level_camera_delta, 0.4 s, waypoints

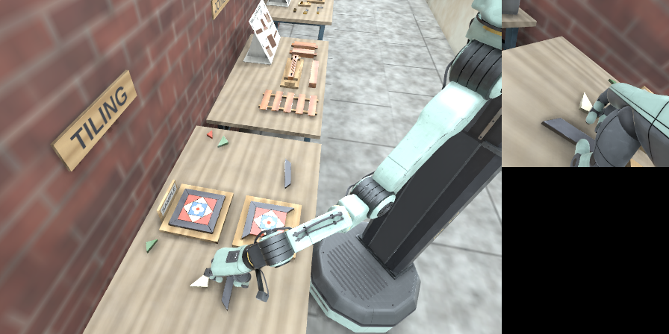R -64 868 330, 0 100 0, -98 -1 22, 18, tips 22 31 129, 23 82 130, 8 52 89, -13 48 80. Base. Camera 894, 0 74 68, 100 0 0

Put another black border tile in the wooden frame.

R501521502500500500501t500500500m500500499r500500500 B500500500
